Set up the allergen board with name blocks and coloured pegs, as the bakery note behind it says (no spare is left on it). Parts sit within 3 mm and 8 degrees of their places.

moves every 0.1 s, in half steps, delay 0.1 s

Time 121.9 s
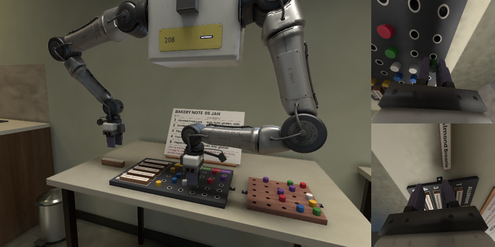C509 R417566478500600500532500595039e365457481 L507584420500600500467500406018e577525379

hold
L500502500
hold
hold
L500504500
L499508502
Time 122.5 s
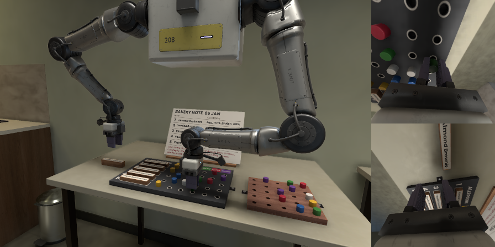C509 R417566478500600500532500595039e365456481 L507586420500600500467500406018e576525379

L499512502
L500512500
hold
L500502500
hold
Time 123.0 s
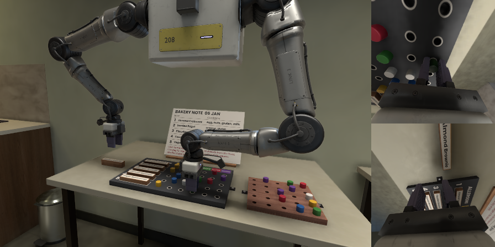C509 R417566478500600500532500595039e365456481 L507589420500600500467500406018e576526380

hold
L500508500e494500494
L500514500
L500512500
L502508501500500500511
hold
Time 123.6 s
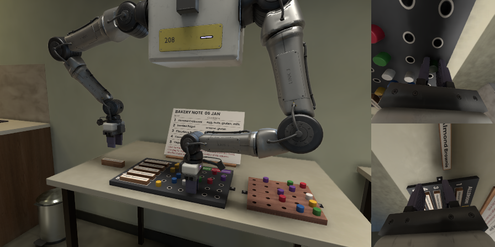C509 R417566478500600500532500595039e365456481 L507591420500600500467500406018e575526379

hold
hold
hold
L500502500
L500498500
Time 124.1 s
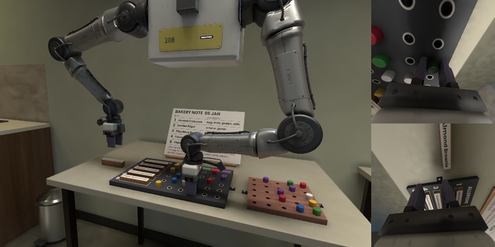C509 R417566478500600500532500595039e365457481 L507591420500600500467500405029e575526379

L500482500
L504466500500500500505
L525462495
L550466492
L579472489
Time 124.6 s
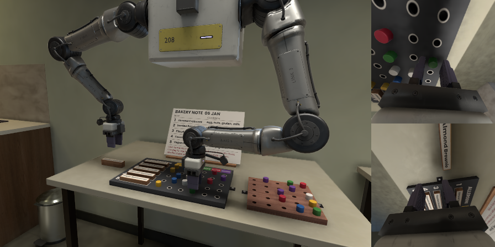C509 R417566478500600500532500595039e365456481 L511584419500600500467500405034e578525378

L597480489
L604490486e591456477
L604498486e588450478
L603500483e587446483
L606500487e585442486
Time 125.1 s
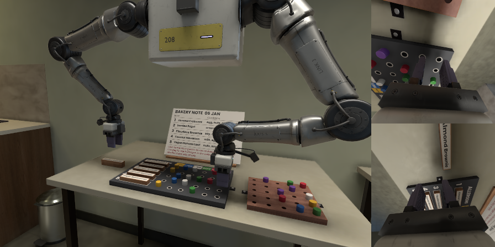C509 R417566478500600500532500595039e365456481 L534581416500600500467500405034e601515373

L606502487
L604502486
L605500484
L604500486
L599504487
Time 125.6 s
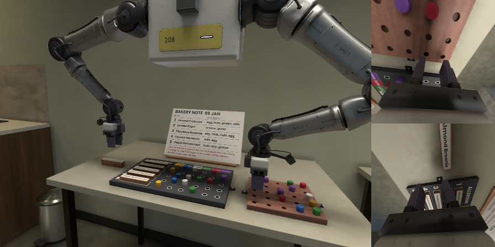C509 R417566478500600500532500595039e365456481 L566581412500600500467500406034e623497370

L589510488
L569518489
L547524494e509484497
L521520497
L504512498
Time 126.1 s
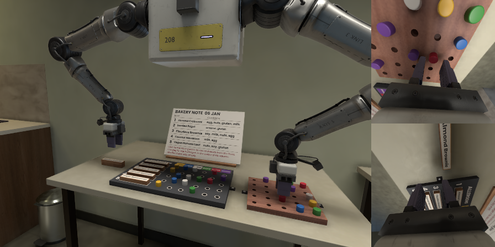C509 R417566478500600500532500595039e365456481 L585585409500600500467500406034e633485371

hold
hold
hold
L500514500
L500526500500500500479
L500526500
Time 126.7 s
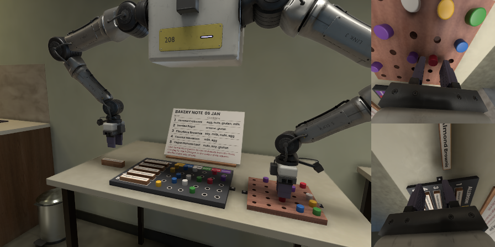C509 R417566478500600500532500595039e365456481 L585587409500600500467500406034e632486371

L500518500
L500510500
hold
L500500500500500500490
L500500500500500500490
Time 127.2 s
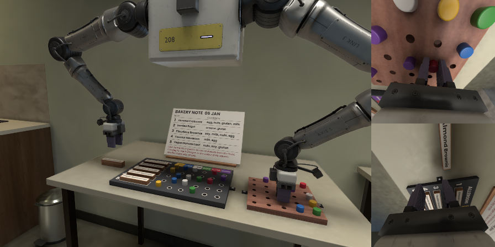C509 R417566478500600500532500595039e365456481 L585591409500600500467500405020e630489371

L500498500501500498490
L502482501
L497462501
L483452501
L460452503
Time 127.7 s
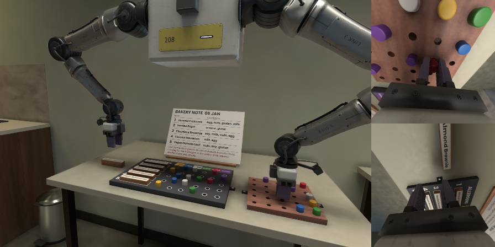C509 R417566478500600500532500595039e365456481 L585587409501600500467500405019e632486371

L434460507
L413474510e464546493
L403488511e448562493
L401496510e440568497
L401500510e435566501
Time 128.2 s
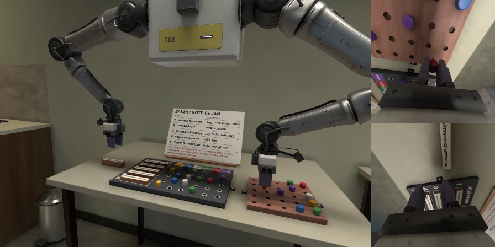C509 R417566478500600500532500595039e365457481 L566578411501600500467500405018e625494369

L401500510e430564502
L401500510e426562505
L401500510e424558508
L403500511e420552510
L405502510e420546510
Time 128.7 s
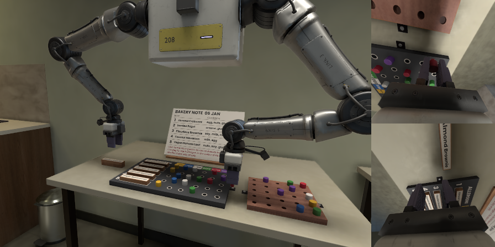C509 R417566478500600500532500595039e365457481 L542578414501600500467500406018e605511371

L418510509e427538510
L434516507501500503500
L457528503
L478536500500500500500
L493530500
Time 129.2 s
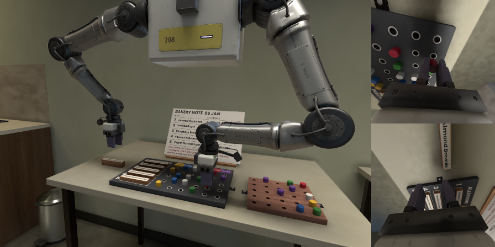C509 R417566478500600500532500595039e365456481 L519582416500600500467500406018e588521374

L497516501
hold
L500502500
hold
hold
L500504500
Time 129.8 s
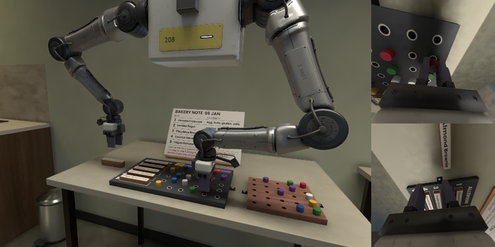C509 R417566478500600500532500595039e365456481 L518586416500600500467500406018e586522375

L500508500
L500510500
L500512500
hold
hold
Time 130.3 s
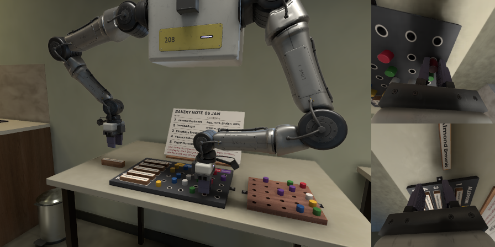C509 R417566478500600500532500595039e365456481 L518588416500600500467500406018e586522375

hold
L500508500
L500514500
L500512500
L500508500500500500511
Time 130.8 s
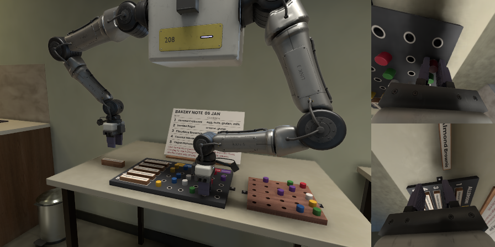C509 R417566478500600500532500595039e365456481 L518590416500600500467500406018e585522376

hold
hold
hold
hold
hold
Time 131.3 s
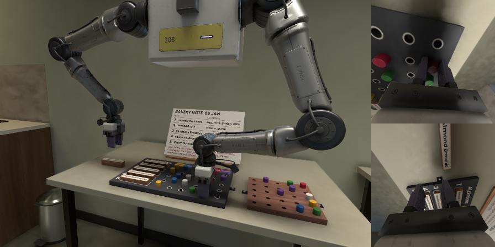C509 R417566478500600500532500595039e365457481 L518591416500600500467500406029e585522376

L500496500
L500482500
L503466499500500500505
L512452496
L522442492e525486480
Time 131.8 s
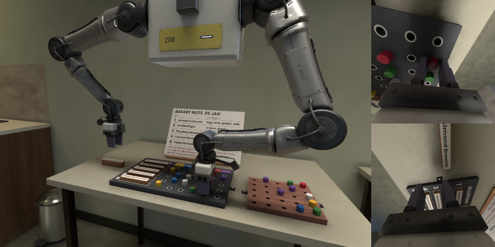C509 R417566478500600500532500595039e365456481 L518587416500600500467500406029e586522375

L531434489e532480476
L540428485
L543424485
L543432485
L534468488
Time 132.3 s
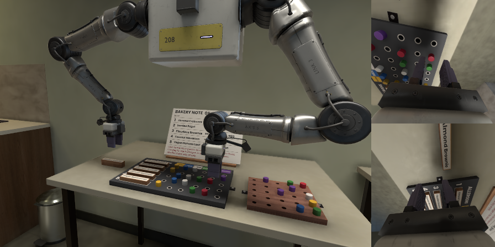C509 R417566478500600500532500595039e365456481 L527569413500600500467500406034e596516370

L522506492
L509516497
hold
hold
hold
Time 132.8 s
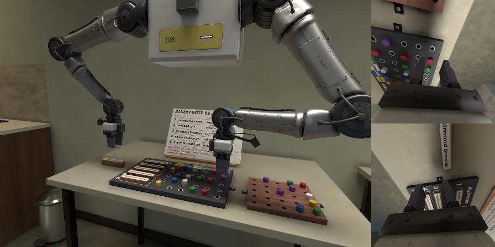C509 R417566478500600500532500595039e365456481 L532566411500600500467500406034e601513369

hold
hold
hold
hold
hold
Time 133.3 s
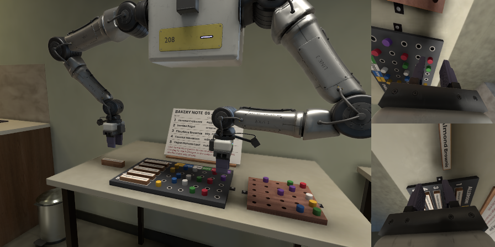C509 R417566478500600500532500595039e365456481 L532566411500600500467500406034e601513369

hold
hold
hold
hold
hold
